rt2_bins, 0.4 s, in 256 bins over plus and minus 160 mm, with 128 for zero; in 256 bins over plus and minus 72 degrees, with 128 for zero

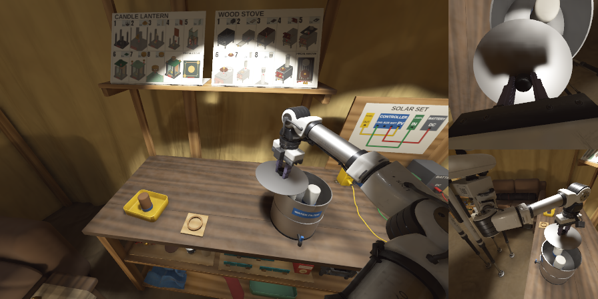R 779 -29 268, -1 0 -100, -76 -65 1, 31. Base. Camera 255 29 677, 80 27 -54, 32 -95 0

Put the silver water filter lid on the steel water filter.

0 136 67 127 128 128 128 254 128 128 128
